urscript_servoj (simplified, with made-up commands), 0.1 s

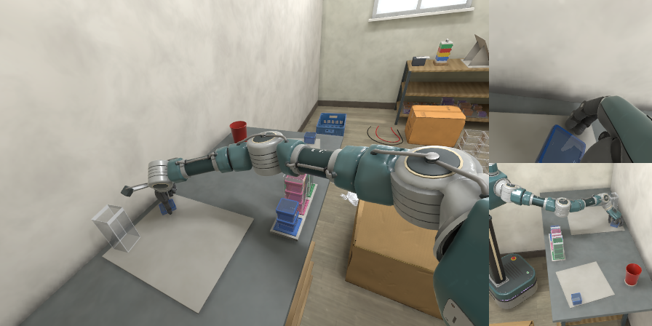R joints 72 55 -76 50 48 -65 71, 639 -580 23, 3 1 -100, 39 -92 0, 64, tips 15 7 124, 24 86 125, 7 86 125, -10 40 66, -21 39 59. Torso joints 607. Base. Camera 339 59 577, -2 -83 -56, -99 11 -13
servoj([1.2593, 0.9628, -1.3330, 0.8645, 0.8432, -1.1313, 1.2435])
rq_move(84)
set_thumb([0.015, 0.007, 0.124])
set_index([0.024, 0.086, 0.125])
set_middle([0.007, 0.086, 0.125])
set_ring([-0.010, 0.040, 0.066])
set_little([-0.021, 0.039, 0.059])
set_torso([0.607])
set_base([0.000, 0.000, 0.0000])

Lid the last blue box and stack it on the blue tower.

rq_move(105)
set_thumb([0.015, 0.010, 0.124])
set_index([0.024, 0.081, 0.125])
set_middle([0.007, 0.081, 0.125])
